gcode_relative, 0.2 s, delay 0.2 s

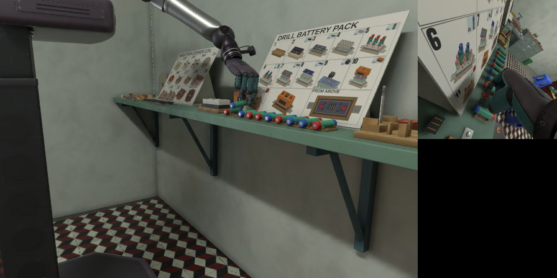R 523 -145 846, -2 -2 -100, 0 -100 2, 5, tips 16 32 124, 16 59 125, 7 44 63, -10 42 56, -22 41 51. Base. Camera -60 -867 907, 51 84 -19, 85 -52 0

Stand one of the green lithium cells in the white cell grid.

G91 G1 X-1.6 Y26.4 Z20.0 A1.5 B-12.1 C0.4 S0.0
